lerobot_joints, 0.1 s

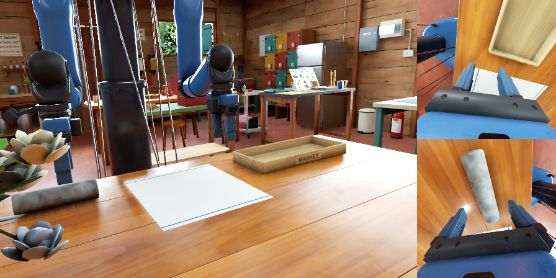R joints 9 -8 119 0 -111 -93, 371 -260 78, 0 1 -100, -100 10 0, 94. L joints -9 -13 126 -1 -113 -76, 336 179 90, 0 1 -100, 99 10 0, 52. Torso joints 751. Base. Camera 1090 -279 284, -86 46 -22, 48 88 -5
{"right_j1.pos": 8.9, "right_j2.pos": -8.3, "right_j3.pos": 119.2, "right_j4.pos": 0.3, "right_j5.pos": -110.9, "right_j6.pos": -93.1, "right_grip.pos": 100, "left_j1.pos": -8.7, "left_j2.pos": -13.5, "left_j3.pos": 126.2, "left_j4.pos": -0.6, "left_j5.pos": -112.6, "left_j6.pos": -75.6, "left_grip.pos": 55, "t1.pos": 750.7, "forward.pos": 0.0, "left.pos": 0.0, "turn_left.pos": 0.0}

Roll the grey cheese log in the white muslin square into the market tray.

{"right_j1.pos": 12.8, "right_j2.pos": -8.5, "right_j3.pos": 118.9, "right_j4.pos": 0.3, "right_j5.pos": -110.6, "right_j6.pos": -102.5, "right_grip.pos": 100, "left_j1.pos": -12.9, "left_j2.pos": -12.9, "left_j3.pos": 125.2, "left_j4.pos": 0.2, "left_j5.pos": -112.3, "left_j6.pos": -76.6, "left_grip.pos": 55, "t1.pos": 750.8, "forward.pos": 0.0, "left.pos": 0.0, "turn_left.pos": 0.0}
